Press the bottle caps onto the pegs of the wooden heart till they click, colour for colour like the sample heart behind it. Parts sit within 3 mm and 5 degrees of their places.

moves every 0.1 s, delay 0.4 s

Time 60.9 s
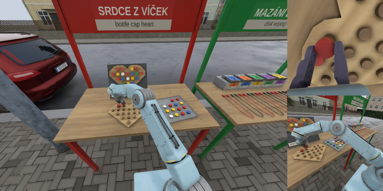C539 R455654412521594526577500436030e499581344

R500512500
R500514500
R500515500
R500516500
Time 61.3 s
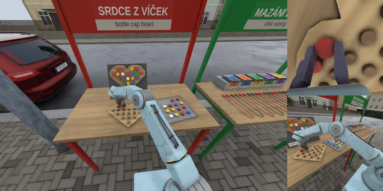C539 R455659412521594526577500436030e499583345

R500517500
R500512500
R500505500
R500501500
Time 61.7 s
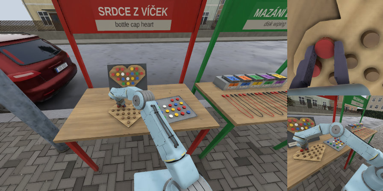C538 R455662413521594527577501436030e499585347

hold
hold
R500501500499500499511
hold
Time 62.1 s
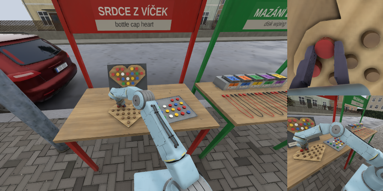C539 R455662412521594527577501436030e499585346

hold
R500500501
R500499501
R501492500
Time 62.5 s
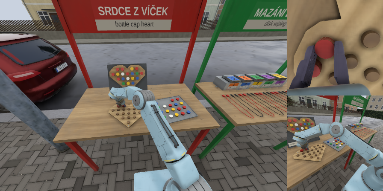C539 R455662412521594527577501436033e499585346

R503484499
R512479497
R523479496
R538484494
